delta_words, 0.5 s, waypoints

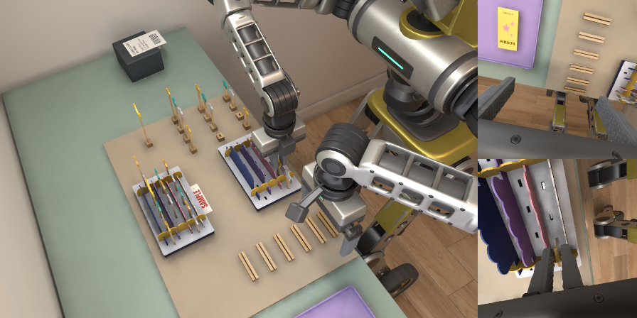R 46 836 610, 1 100 0, 88 -1 47, 12. L 116 699 374, 0 100 0, -46 0 89, 110. Base. Camera 920, -4 80 60, 100 6 0

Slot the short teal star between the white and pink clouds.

R left 1 up 27 away 2 tipaway 0 open 8 B500500500
